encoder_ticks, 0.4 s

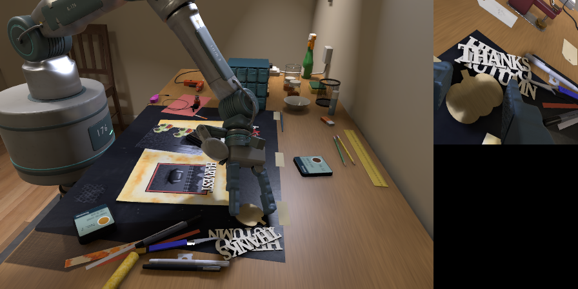R joints 15 62 83 -80 50 -63, 657 -358 781, 7 -79 -60, -94 -26 23, 64. Torso joints 126. Camera 673 -793 1196, -12 85 -51, 99 14 0
2217,2749,2987,1137,2612,1336,64,126

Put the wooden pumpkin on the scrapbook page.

2239,2730,3041,994,2545,1316,62,125
